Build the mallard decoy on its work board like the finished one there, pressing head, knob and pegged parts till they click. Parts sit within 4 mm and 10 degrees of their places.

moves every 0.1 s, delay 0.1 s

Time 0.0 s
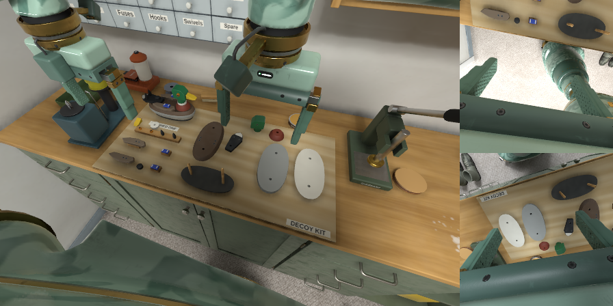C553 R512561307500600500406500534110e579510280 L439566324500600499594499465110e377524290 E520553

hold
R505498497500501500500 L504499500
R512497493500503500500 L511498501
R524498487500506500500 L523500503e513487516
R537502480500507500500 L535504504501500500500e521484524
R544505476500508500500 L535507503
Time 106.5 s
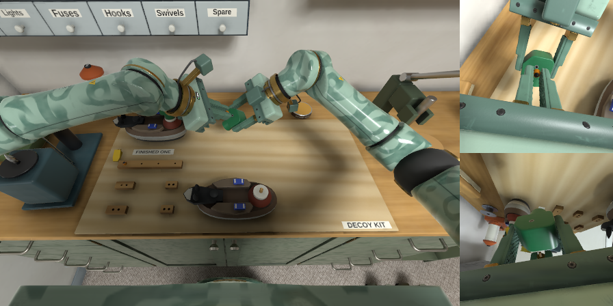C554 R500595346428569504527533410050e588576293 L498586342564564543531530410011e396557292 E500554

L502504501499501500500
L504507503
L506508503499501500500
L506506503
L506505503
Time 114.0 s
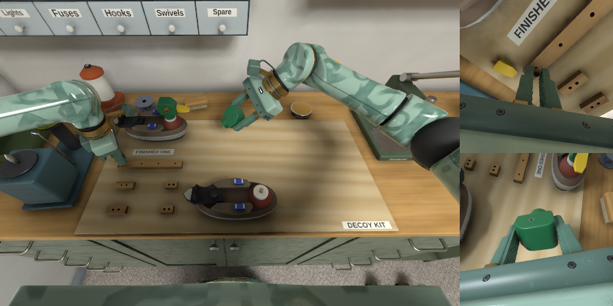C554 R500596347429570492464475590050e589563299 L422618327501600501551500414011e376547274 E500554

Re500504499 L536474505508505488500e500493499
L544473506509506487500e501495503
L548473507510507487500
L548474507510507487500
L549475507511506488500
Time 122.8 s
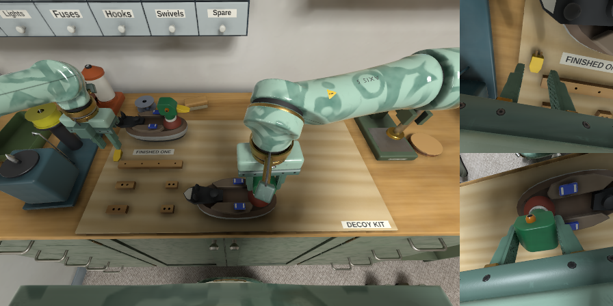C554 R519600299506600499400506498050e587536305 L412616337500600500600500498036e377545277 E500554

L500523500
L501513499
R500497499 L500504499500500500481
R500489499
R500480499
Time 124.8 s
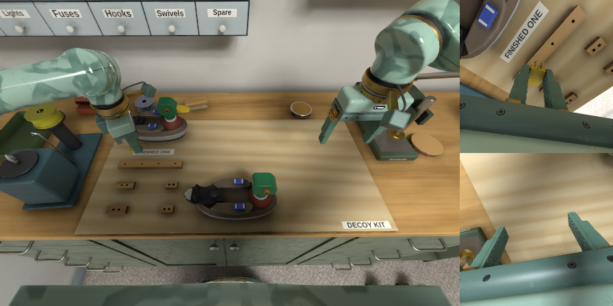C554 R567587322501600499400501499089e623528277 L439605329500600500541500409022e383543284 E500554

R524511511 L537484489499534500500
R512507506 L537484489499534500500
L537484489500534500500
L537484488500534499500
L538485487500534499500
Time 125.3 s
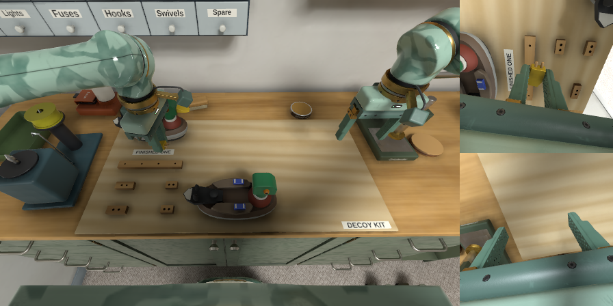C554 R578591328500600500400500499089e626530273 L459596323499600500478500402022e393540293 E500554

L538485488500534500500
L538486488500534500500
L538487488499534500500
L538487488500534500500
L538487488500534500500
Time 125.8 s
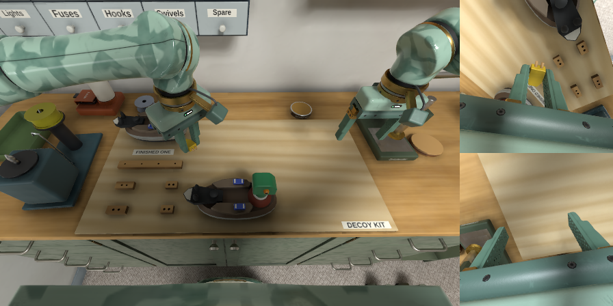C554 R578591328500600500400500499089e626530274 L479589317499600500424499435022e409538302 E500554

L538489487500534500500
L538490487500535499500
L539491487500535499500
L538492487500534500500e539508505
L538494487500534500500
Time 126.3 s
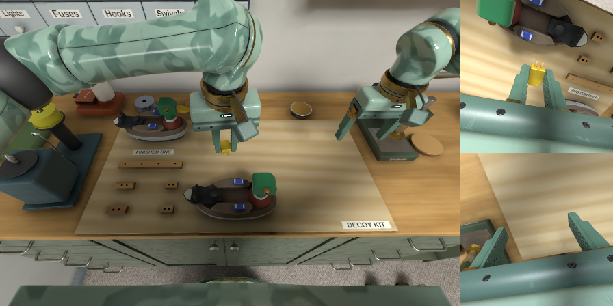C554 R578591328500600500400500499089e626530274 L499583311500600500400500494022e428538308 E500554

L537496488500534500500
L537498488500534500500
L536501487500534499500
L534504487500535499500
L532509488500535499500
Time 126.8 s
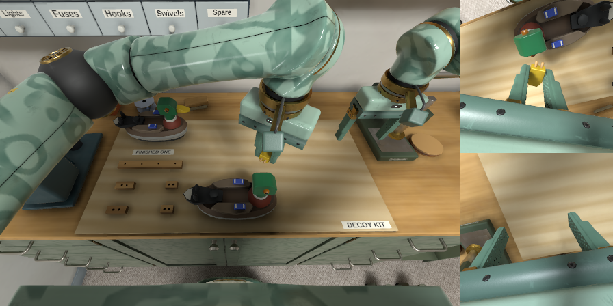C554 R578591328500600500400500499089e626530274 L519581304499600500417499555022e450543308 E500554

L529513489500534500500
L524520491500534500500e523519491
L518525492500534499500e516521491
L510529495500533499500e507524492
L503529497501530500500e501524493
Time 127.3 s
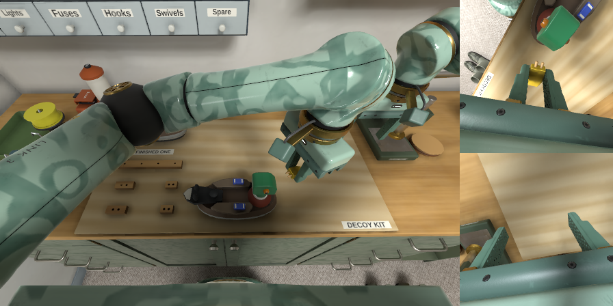C554 R578591328500600500400500499089e626530274 L534590299500600500466500594022e464553303 E500554

L496522498500521500500e495519496
L492512499500511500500
L493504500500504500500
hold
hold
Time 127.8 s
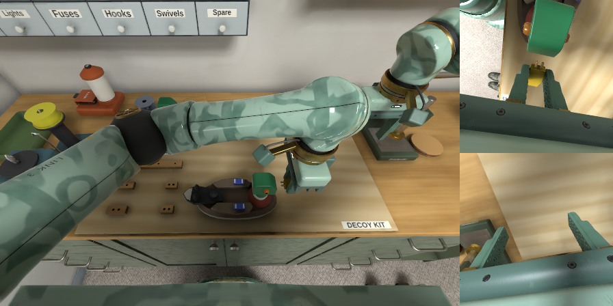C554 R578591328500600500400500499089e626530274 L533599299500600500499500600022e463562301 E500554

L500500499
L499500499
L496500498
L494501498500499499500
L495501499
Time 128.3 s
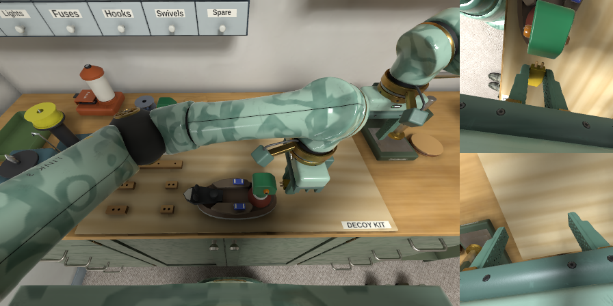C554 R578591328500600500400500499089e626530274 L532600298500600500499500600022e462562301 E500554

L496500499
L496499499
L495499500
L494500500
L494500500
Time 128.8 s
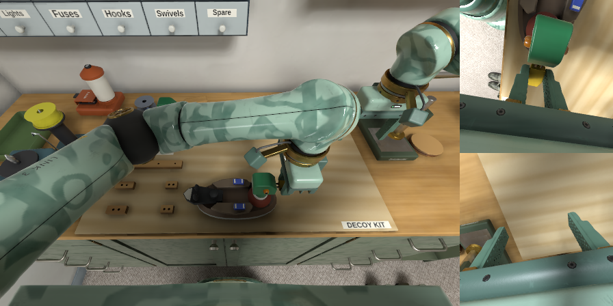C554 R578591328500600500400500499089e626530274 L529600298501600500498500600022e459562302 E500554

hold
hold
L499500499500500501500
hold
hold
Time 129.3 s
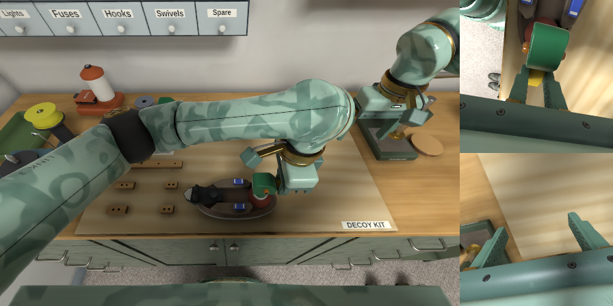C554 R578591328500600500400500499089e626530274 L528600298500600500498500600022e458562302 E500554

L500499499500500500512
hold
hold
L499500500
L500498500
L500490500
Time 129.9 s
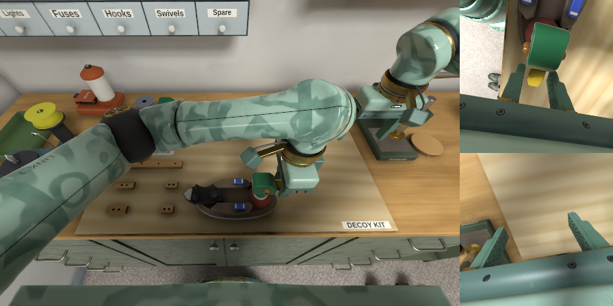C554 R578591328500600500400500499089e626530274 L528600298500600500498500600034e458562302 E500554

L500481499
L500475499500498500500
L500474499500494500500
L499482500500484499500
L497492500500474499540e495487504
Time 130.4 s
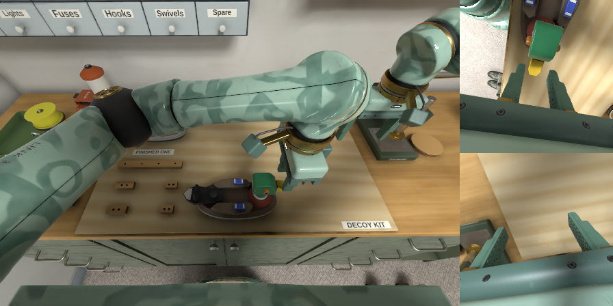C554 R578591328500600500400500499089e626530274 L528590298500600500494500600034e458553305 E500554

L496497500500469499540e495491503
L496498500500468499540e493489503
L496498500499469499534
L496499500499469499500
L496498501500469499500
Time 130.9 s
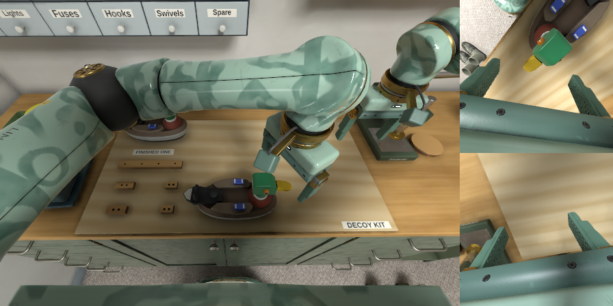C554 R578591328500600500400500499089e626530274 L526588298502600500443501582108e455546307 E500554

L496498501500468499500
L496499500499468499500
L496499499499469499500
L496499500499469499500
L496499500499470499500
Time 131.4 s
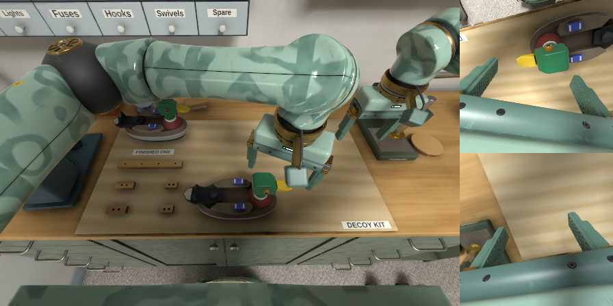C554 R578591328500600500400500499089e626530274 L524587298503600501407503537108e451538308 E500554

L497499500499476499500e495494501
L498500499499483499500
L499500499499491500500
L500499500500497500500
hold
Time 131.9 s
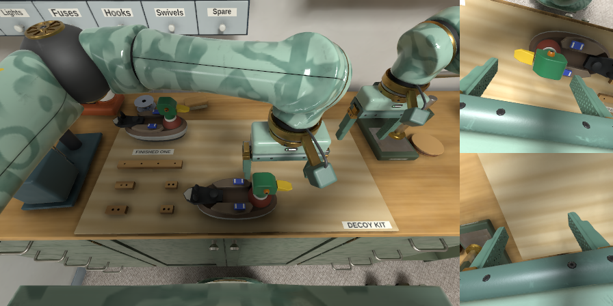C554 R578591328500600500400500499089e626530273 L523587298504600500400504499108e449534308 E500554

L500500499
hold
hold
L499508499
L499516498
L499521498
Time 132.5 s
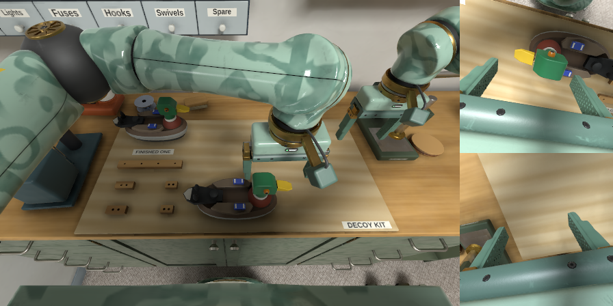C554 R578591328500600500400500499089e626530274 L523588298504600500400504499108e449535308 E500554

L499522499
L500521499
L500518500
L500511500
hold
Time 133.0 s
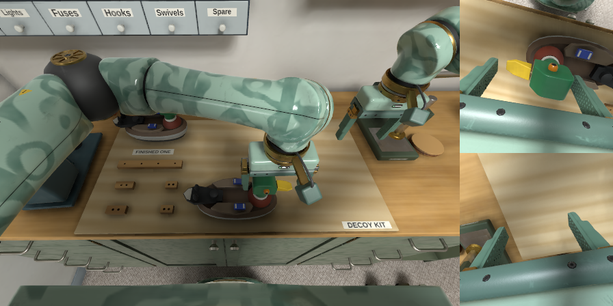C554 R578591328500600500400500499089e626530273 L523599297504600500400504499108e449543308 E500554

hold
L500499499500500500466
hold
hold
hold
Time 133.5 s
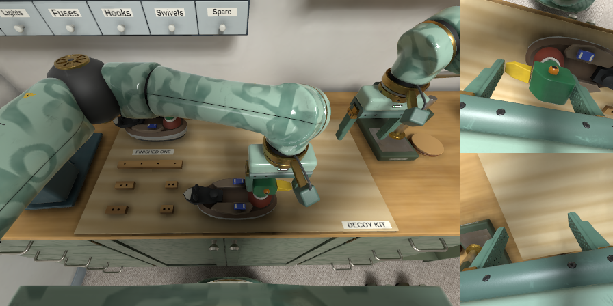C554 R578591328500600500400500499089e626530273 L523600297504600500400504499086e449544308 E500554

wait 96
L500500500500500500518
hold
hold
hold
L500497499
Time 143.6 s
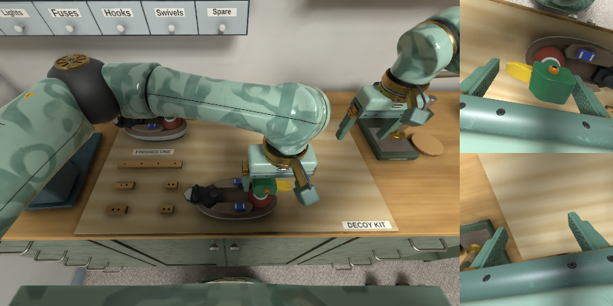C554 R578591328500600500400500499089e626530273 L523600298504600500400504499104e449544308 E500554

L500488499
L500478499
L500470500500499500500
L497468500500496500500
L489477500499486501500
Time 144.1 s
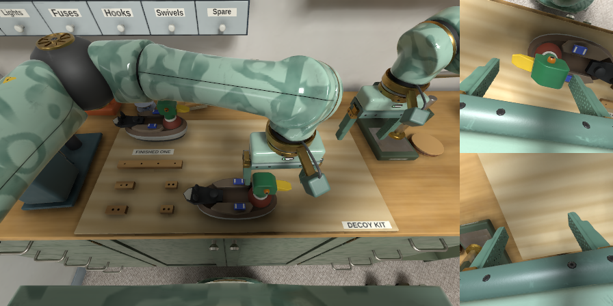C554 R578591328500600500400500499089e626530273 L523591298504600500400504497104e449538308 E500554

L480489499499476501462
L471497499499470501500e473488501
L465501499499468501500e467490500
L463505499499467501500e467488498
L462506500499467501500
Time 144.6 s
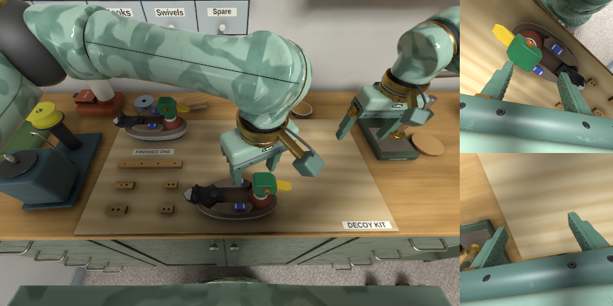C554 R578591328500600500400500499089e626530273 L509587297503600500413503451066e439528308 E500554

L462508500499467501500
L462509499499468501500
L463511499499468501500
L465512499499467501500
L467514499500467501500
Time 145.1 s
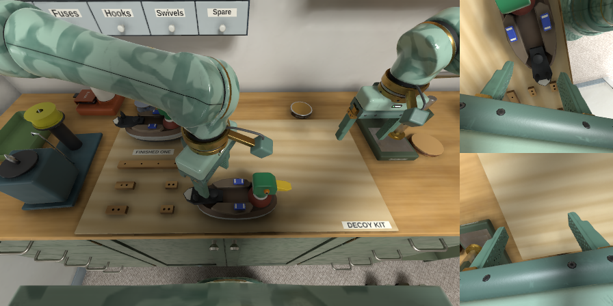C554 R578591328500600500400500499089e626530273 L490592297501600500456501410066e420524305 E500554

L471515500500469501500
L480515500499475501500
L489512499499483501500
L496506499500491501500
hold
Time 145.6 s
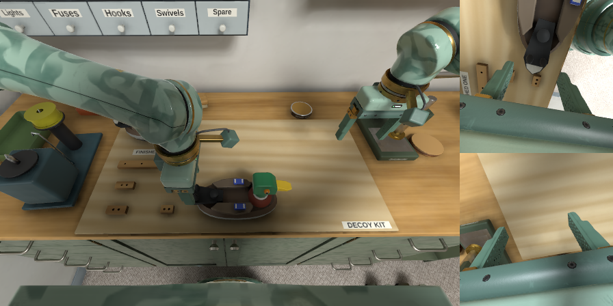C554 R578591328500600500400500499089e626530273 L479599297500600499500499400066e410524301 E500554

hold
hold
L499509499
L499518498
L499521498e501520503
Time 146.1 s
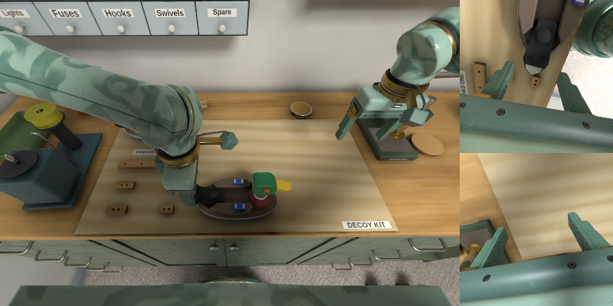C554 R578591328500600500400500499089e626530274 L478602296500600499502499400066e410525302 E500554

L500520499
L500519500
L500516500500501500500
L500509499
hold
